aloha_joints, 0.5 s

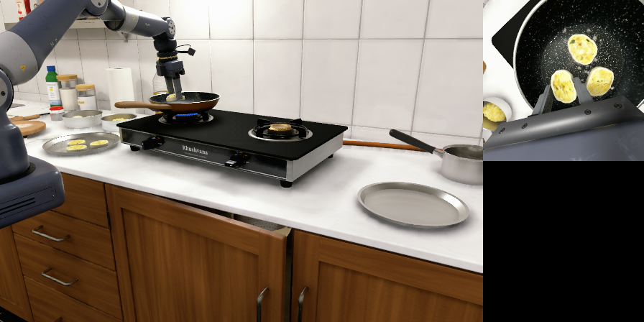R joints -12 64 34 -4 75 -151, 720 130 1033, 13 -4 -99, -28 -96 0, 42. Torso joints 590. Base. Camera -217 -835 1242, 76 56 -33, 59 -81 -1
[-0.216, 1.120, 0.587, -0.068, 1.311, -2.632, 0.38, 0.590, 0.000, 0.000, 0.000]

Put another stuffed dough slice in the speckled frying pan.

[-0.217, 1.147, 0.607, -0.069, 1.266, -2.628, 0.56, 0.590, 0.000, 0.000, 0.000]
